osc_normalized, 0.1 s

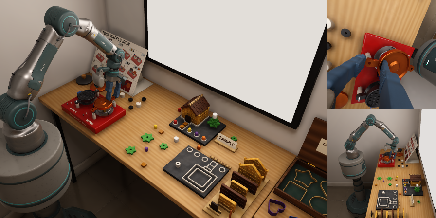R 519 78 122, -30 -3 -95, -95 -8 30, 40. Base. Camera -185 -1105 1139, 53 56 -63, 73 -68 0

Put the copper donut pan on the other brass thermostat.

[0.001, -0.001, -0.005, 0.000, 0.000, 0.000, 0.52, 0.000, 0.000, 0.000]
